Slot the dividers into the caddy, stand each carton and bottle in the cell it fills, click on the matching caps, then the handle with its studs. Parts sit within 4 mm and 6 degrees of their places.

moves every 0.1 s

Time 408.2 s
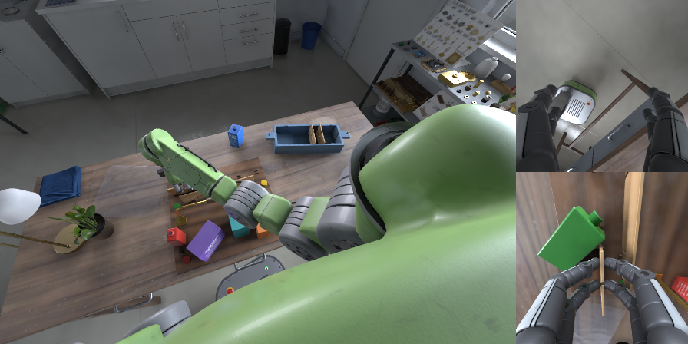C560 R430680337501600500530500405002t519492647i518509647m482509647r482491647e495626296 L366667168500600500417500555126t518574647i518426647m482426647r482574647e431620207 E470560

Rt500506497i500492496m500492496r500508496
Rt500517490i500475486m500475485r500524486
Rt500527482i500462473m500462472r500537473
Rt500530479i500459468m500459468r500540469
R501496500t500529480i500460469r500539470
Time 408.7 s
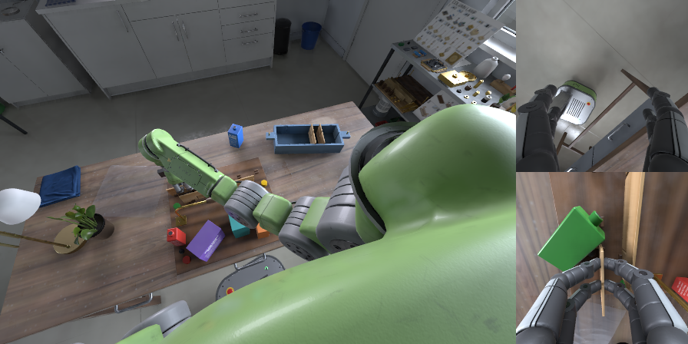C560 R430681337501600500530500405000t519494646i518507646m482507646r482494645e495626296 L366667168500600500417500555126t518574647i518426647m482426647r482574647e431620207 E470560

R501491500t500528481r500538471
R502484499
R502479499m500460469
R501477500
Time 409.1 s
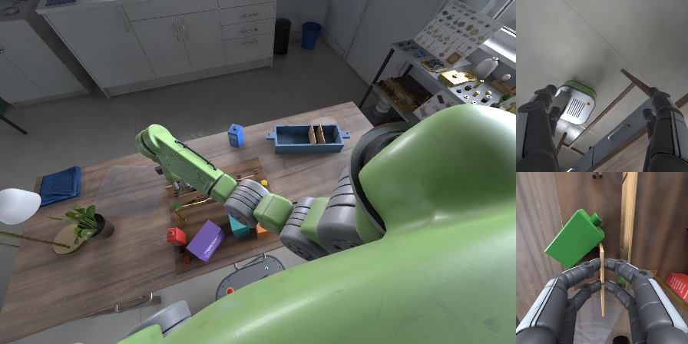C560 R430675337500600500530500405000t519494646i518507646m482507646r482494645e495624296 L366667168500600500417500555126t518574647i518426647m482426647r482574647e431620207 E470560

R501479500
R501487500
hold
hold
